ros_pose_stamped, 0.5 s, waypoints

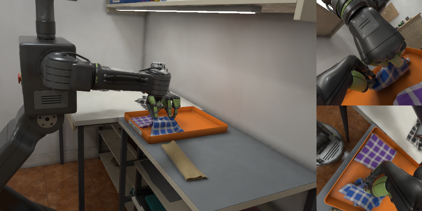R 481 8 879, -1 -58 -81, 5 81 -58, 0, tips 14 34 125, 24 47 124, 8 50 125, -10 43 56, -22 42 51. L 576 11 874, -2 -59 -81, 2 81 -59, 0, tips 17 -35 125, 25 -48 125, 3 -47 125, -10 -43 56, -22 -42 51. Base. Camera -66 -1058 1318, 44 84 -30, 89 -44 7
right_pose: {position: {x: 0.4812, y: 0.0077, z: 0.8791}, orientation: {x: 0.023, y: 0.952, z: -0.304, w: 0.002}}
right_gripper: {position: 0.0000}
right_thumb: {thumb_x: 0.0143, thumb_y: 0.0343, thumb_z: 0.1254}
right_index: {index_x: 0.0244, index_y: 0.0467, index_z: 0.1245}
right_middle: {middle_x: 0.0083, middle_y: 0.0498, middle_z: 0.1250}
right_ring: {ring_x: -0.0100, ring_y: 0.0426, ring_z: 0.0558}
right_little: {little_x: -0.0218, little_y: 0.0417, little_z: 0.0510}
left_pose: {position: {x: 0.5762, y: 0.0106, z: 0.8743}, orientation: {x: -0.013, y: -0.950, z: 0.311, w: 0.004}}
left_gripper: {position: 0.0000}
left_thumb: {thumb_x: 0.0168, thumb_y: -0.0353, thumb_z: 0.1247}
left_index: {index_x: 0.0252, index_y: -0.0480, index_z: 0.1250}
left_middle: {middle_x: 0.0028, middle_y: -0.0465, middle_z: 0.1245}
left_ring: {ring_x: -0.0101, ring_y: -0.0432, ring_z: 0.0559}
left_little: {little_x: -0.0219, little_y: -0.0418, little_z: 0.0508}
base: {forward: 0.0000, left: 0.0000, turn_left: 0.000}

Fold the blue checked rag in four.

right_pose: {position: {x: 0.4818, y: 0.0308, z: 0.8502}, orientation: {x: 0.019, y: 0.951, z: -0.308, w: 0.005}}
right_thumb: {thumb_x: 0.0174, thumb_y: 0.0611, thumb_z: 0.1155}
right_index: {index_x: 0.0205, index_y: 0.0380, index_z: 0.1205}
right_middle: {middle_x: 0.0055, middle_y: 0.0408, middle_z: 0.1199}
right_ring: {ring_x: -0.0105, ring_y: 0.0422, ring_z: 0.0562}
right_little: {little_x: -0.0212, little_y: 0.0410, little_z: 0.0512}
left_pose: {position: {x: 0.5770, y: 0.0333, z: 0.8449}, orientation: {x: -0.013, y: -0.950, z: 0.312, w: 0.005}}
left_thumb: {thumb_x: 0.0178, thumb_y: -0.0573, thumb_z: 0.1165}
left_index: {index_x: 0.0202, index_y: -0.0371, index_z: 0.1203}
left_middle: {middle_x: 0.0048, middle_y: -0.0390, middle_z: 0.1198}
left_ring: {ring_x: -0.0102, ring_y: -0.0434, ring_z: 0.0558}
left_little: {little_x: -0.0215, little_y: -0.0418, little_z: 0.0508}
base: {forward: -0.0001, left: 0.0001, turn_left: 0.000}
